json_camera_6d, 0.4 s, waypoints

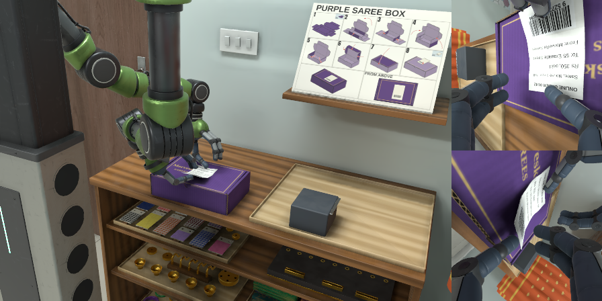R -111 64 1337, 79 33 52, 25 -94 21, 18, tips 0 -18 145, 12 17 146, -12 17 146. L -49 31 1417, 43 88 -20, -63 45 63, 45, tips 0 31 146, 12 -31 147, -12 -30 147. Base. Camera 715, 3 -91 -41
{"right": {"position": [-0.111, 0.064, 1.337], "rotation": [-0.559, 0.034, 0.828, 0.252, -0.945, 0.209], "gripper": 0.018, "thumb": [0.000, -0.018, 0.145], "index": [0.012, 0.017, 0.146], "middle": [-0.012, 0.017, 0.146]}, "left": {"position": [-0.049, 0.031, 1.417], "rotation": [-0.645, 0.150, -0.749, -0.629, 0.452, 0.632], "gripper": 0.045, "thumb": [0.000, 0.031, 0.146], "index": [0.012, -0.031, 0.147], "middle": [-0.012, -0.030, 0.147]}, "base": [0.000, 0.000, 0.000]}

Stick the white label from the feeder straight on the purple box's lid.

{"right": {"position": [-0.109, 0.065, 1.338], "rotation": [-0.559, 0.036, 0.828, 0.252, -0.945, 0.210], "gripper": 0.018, "thumb": [0.000, -0.018, 0.145], "index": [0.012, 0.016, 0.146], "middle": [-0.012, 0.016, 0.146]}, "left": {"position": [-0.051, 0.023, 1.409], "rotation": [-0.646, 0.144, -0.749, -0.628, 0.458, 0.630], "gripper": 0.069, "thumb": [0.000, 0.055, 0.146], "index": [0.012, -0.031, 0.147], "middle": [-0.012, -0.030, 0.147]}, "base": [0.000, 0.000, 0.000]}
